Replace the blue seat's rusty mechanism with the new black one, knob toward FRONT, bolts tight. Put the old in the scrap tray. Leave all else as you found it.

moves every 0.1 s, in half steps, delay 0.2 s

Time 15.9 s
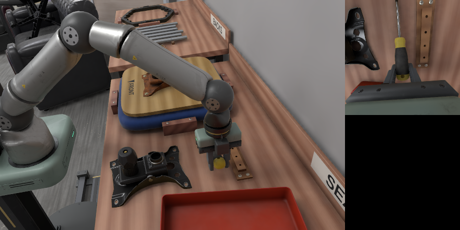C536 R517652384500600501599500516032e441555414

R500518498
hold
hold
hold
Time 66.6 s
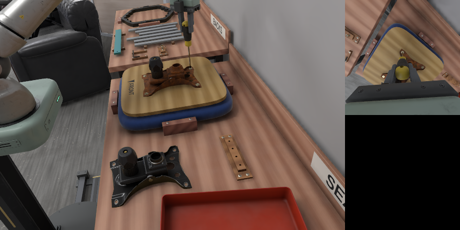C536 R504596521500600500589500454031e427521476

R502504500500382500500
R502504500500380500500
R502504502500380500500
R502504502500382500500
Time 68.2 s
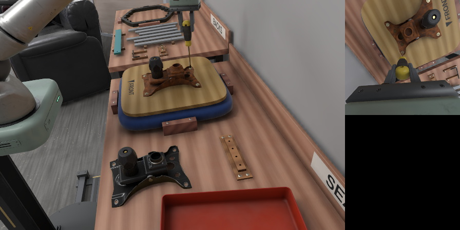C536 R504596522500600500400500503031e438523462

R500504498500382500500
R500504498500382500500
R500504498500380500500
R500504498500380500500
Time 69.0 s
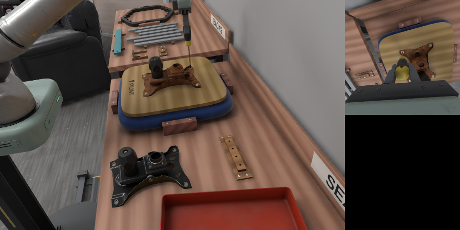C536 R504596521500600500520500402031e443526455

R502504500500476500500
hold
R500504500
R500502500
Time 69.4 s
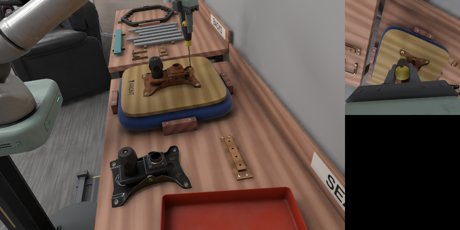C536 R504596521500600500557500418031e443527454

R500496500
R500488500500508500500
R500488500500550500500
R500494502500594500500
R500500502500614500500
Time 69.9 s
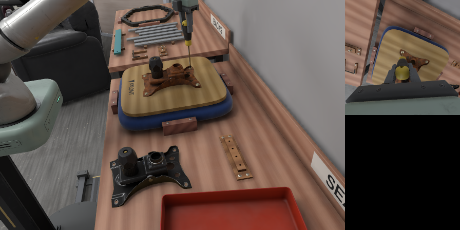C536 R504594521500600500551500414031e443526455

R500500502500616500500
R500498502500616500500
R500498502500618500500
R500500500500618500500
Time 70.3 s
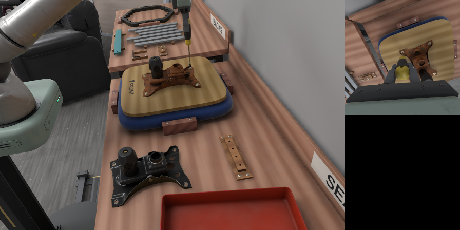C536 R504594521500600500469500405031e440524458

R500500500498616500500
R500500500500616500500e496496511
R502500500500618500500
R502498500500618500500
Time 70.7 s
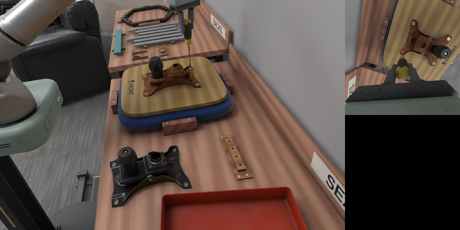C536 R504594522500600500403500475031e438523461

R500500502500616500500
R502500500500616500500
R502500498500618500500
R500498498500618500500
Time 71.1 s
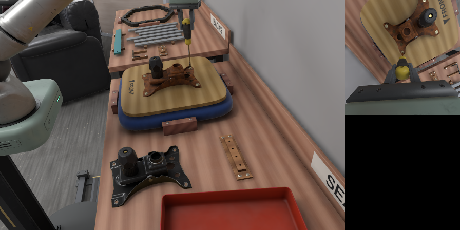C536 R504594522500600500414500551031e436522465

R500498498500618500500
R500500498500618500500
R500500498500618500500
R500498500500616500500
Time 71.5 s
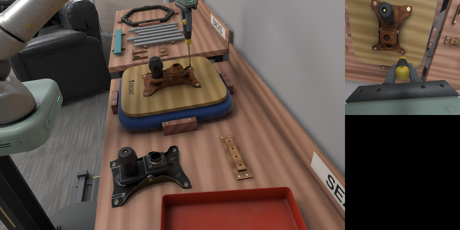C536 R505594521500600500487500599031e433521468

R500500500500616500500
R500500498500618500500
R498498498500618498500
R498500498500618498500
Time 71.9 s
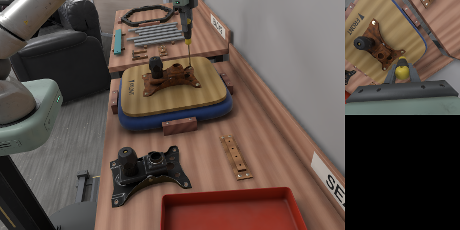C536 R504594521499600500577500564031e430520471

R498502500500618500500
R500500500500616500500
R500500500500616500500
R498500502500618500500
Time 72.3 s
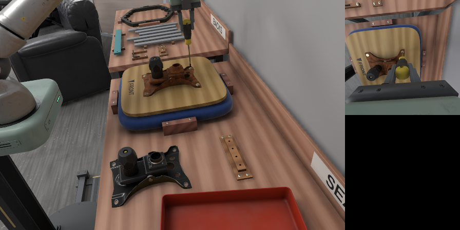C536 R504594521500600500598500480031e427520475

R500500500500610500500
R498506500500568500500
R498514500500516500500
R500512500500454500500
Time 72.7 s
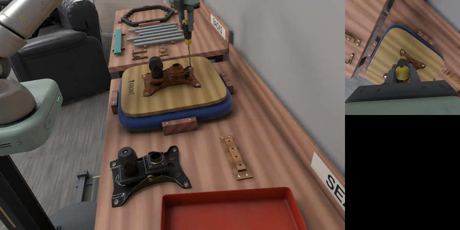C536 R504595521500600500559500419031e425521479

R502504500500406500500
R502502498500384500500
R502502500500380500500
R502502500500382500500
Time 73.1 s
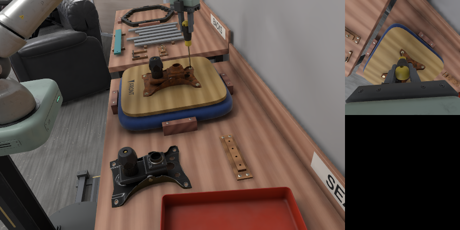C536 R504596521500600500589500454031e427521476

R504502499500380500500
R502502500500380500500
R502502500500382500500
R502502500500382500500
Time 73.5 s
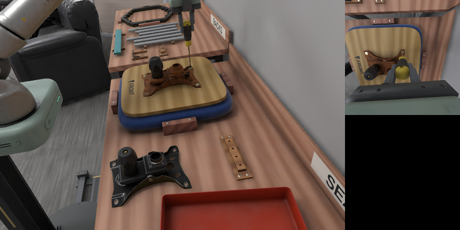C536 R504596521500600500586500551031e430521473

R502502502500382500500
R502504502500382500500
R502504502500382500500
R500504500500382500500
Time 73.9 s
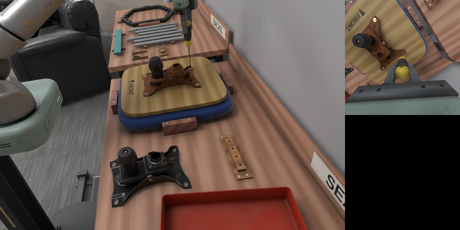C536 R504596521500600500525500597031e432521469

R500504502500382500500
R500504502500382500500
R500504500500382500500e519506479
R500504500500382500500
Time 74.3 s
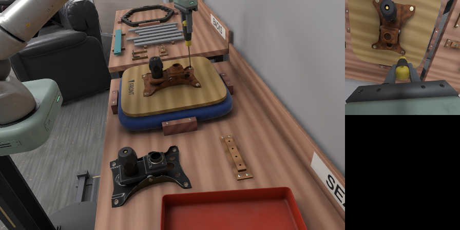C536 R504595521500600500439500580031e435522466

R500504500500382500500
R500504500500384500500
R500504500500382500500
R500504500500382500500
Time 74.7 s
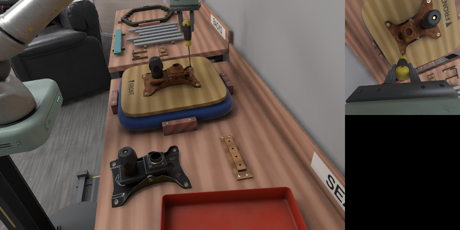C536 R504595522500600500400500502031e438523462

R498504500500382500500
R500504498500382500500
R500504498500382500500
R500504498500382500500
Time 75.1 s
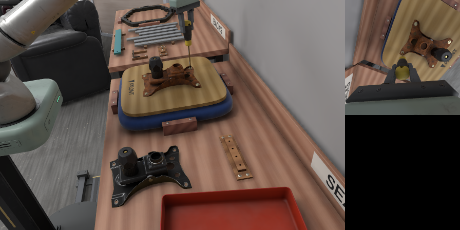C536 R504595522500600500436500423031e440524459

R500504498500384500500
R502504498500384500500
R502504498500390500500
R502504500500432500500
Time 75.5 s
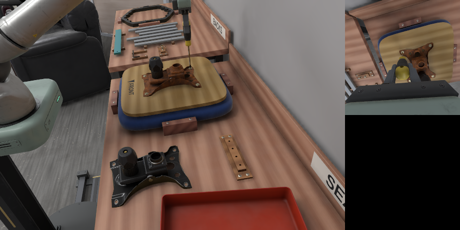C536 R504595521500600500519500402031e443526455

R502504500500476500500
hold
hold
R500496500
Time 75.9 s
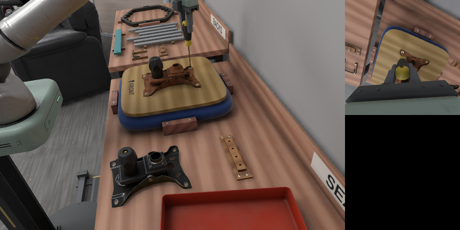C536 R504595521500600500558500419031e443527455

R500488500500510500500
R500488500500552500500
R498494502500594498500
R500500502500614500500e491492509
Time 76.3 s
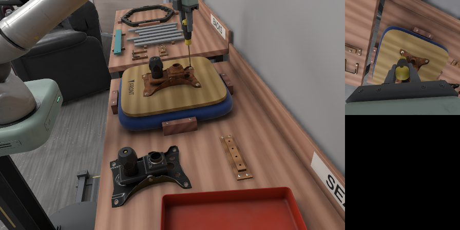C536 R504594521500600500543500410031e443526455

R500500500500616500500
R502500502500618500500
R499498504500618500500
R500498500500618500500
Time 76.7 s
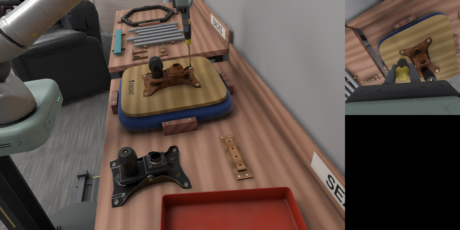C536 R504594522500600500448500414031e440524458

R502500500500616500500
R502500500500616500500
R502500500500618500500
R502498500500618500500
